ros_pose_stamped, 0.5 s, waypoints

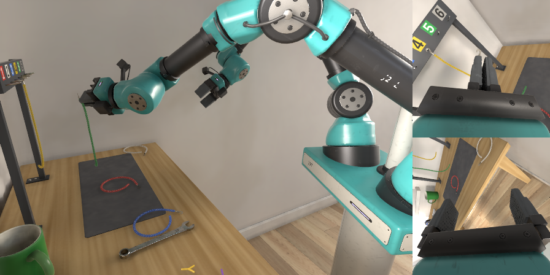R 544 -356 203, 77 19 -60, -24 -79 -56, 94. L 883 -65 265, 90 -41 -12, -34 -53 -77, 4. Camera 602 651 397, -7 -94 -34, -100 7 -1
right_pose: {position: {x: 0.5442, y: -0.3562, z: 0.2030}, orientation: {x: -0.864, y: 0.235, z: -0.389, w: 0.218}}
right_gripper: {position: 0.0940}
left_pose: {position: {x: 0.8828, y: -0.0651, z: 0.2653}, orientation: {x: -0.592, y: 0.458, z: -0.645, w: 0.154}}
left_gripper: {position: 0.0041}

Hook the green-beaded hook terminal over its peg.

right_pose: {position: {x: 0.5443, y: -0.3562, z: 0.2030}, orientation: {x: -0.864, y: 0.235, z: -0.389, w: 0.218}}
left_pose: {position: {x: 0.9438, y: -0.0535, z: 0.3027}, orientation: {x: -0.447, y: 0.317, z: -0.810, w: 0.211}}
left_gripper: {position: 0.0003}
